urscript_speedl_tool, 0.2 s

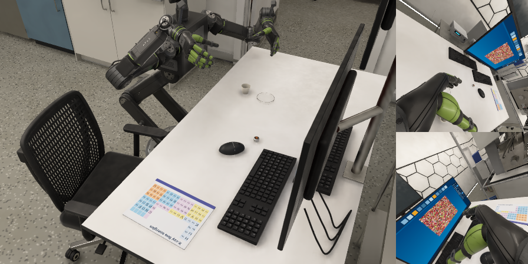R 54 584 1171, 93 32 -18, -18 -1 -98, 96, tips 15 -12 123, 21 106 124, 4 106 125, -13 107 122, -28 104 102. L 315 745 1578, -62 22 -76, -77 -36 52, 96, tips 15 12 123, 21 -106 124, 4 -106 125, -13 -107 122, -28 -104 102. Camera 994, 0 63 77, 100 0 0

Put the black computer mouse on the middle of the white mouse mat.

speedl(in_tool([-0.111, 0.026, 0.031, 0.25, -0.25, 0.00]), a=5) # right
rq_move(0) # right
set_thumb([0.000, 0.000, 0.000]) # right
set_index([0.000, 0.000, 0.000]) # right
set_middle([0.000, 0.000, 0.000]) # right
set_ring([0.000, 0.000, 0.000]) # right
set_little([0.000, 0.000, 0.000]) # right
speedl(in_tool([0.000, 0.000, -0.001, 0.00, 0.00, 0.00]), a=5) # left
rq_move(0) # left
set_thumb([0.000, 0.000, 0.000]) # left
set_index([0.000, 0.000, 0.000]) # left
set_middle([0.000, 0.000, 0.000]) # left
set_ring([0.000, 0.000, 0.000]) # left
set_little([0.000, 0.000, 0.000]) # left
